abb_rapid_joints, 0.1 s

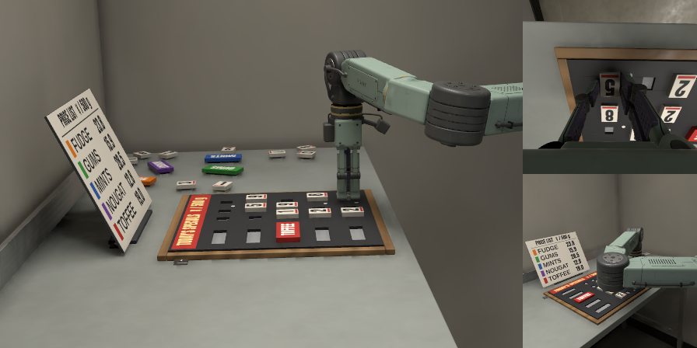R joints -47 93 81 121 83 96 109, 629 -94 37, 0 -1 -100, 5 100 -1, 36. Torso joints 619. Base. Camera 860 1618 485, -3 -97 -23, -100 4 -4
MoveAbsJ [-47.4,93.0,81.4,120.6,83.1,95.5,109.2], vmax, fine, tool0;
g_MoveTo 35.6;
Set_torso [618.6];
Set_base [0.0,0.0,0.0];

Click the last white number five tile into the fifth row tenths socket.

MoveAbsJ [-47.0,93.4,81.4,120.3,82.8,95.9,109.1], vmax, fine, tool0;
g_MoveTo 46.3;
